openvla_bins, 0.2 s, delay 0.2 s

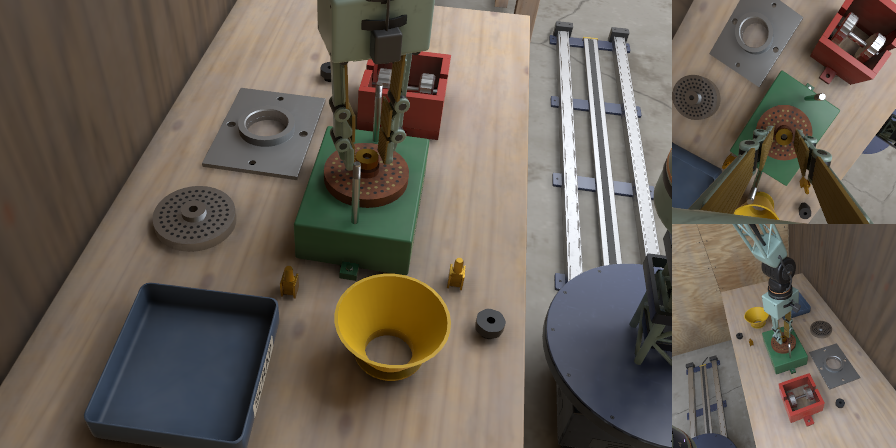R 43 -106 950, -1 70 72, 97 -17 17, 41. Camera 1555, 1 -70 -72

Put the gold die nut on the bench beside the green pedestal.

128 128 128 128 171 172 59
